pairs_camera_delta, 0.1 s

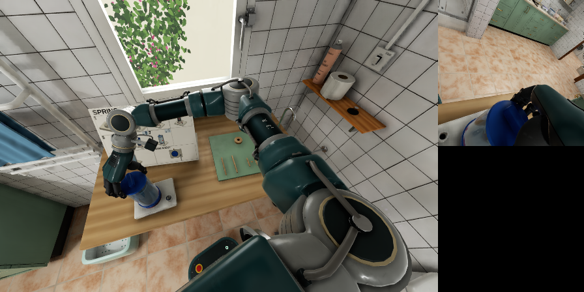R -291 124 500, 1 60 80, -50 70 -51, 79, tips 15 2 125, 21 96 125, 4 95 125, -13 90 122, -27 91 108. Base. Head -31 53. Camera 657, 0 -60 -80

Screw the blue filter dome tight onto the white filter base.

position x=+1 y=+0 z=+0 rotation rx=+0.0 ry=+13.5 rz=+19.0 grip=-15 thumb thumb_x=+1 thumb_y=+14 thumb_z=+1 index index_x=+0 index_y=-11 index_z=+1 middle middle_x=+0 middle_y=-8 middle_z=+0 ring ring_x=+0 ring_y=+0 ring_z=+0 little little_x=+0 little_y=+1 little_z=+0 | base forward=+0 left=+0 turn_left=+0.0
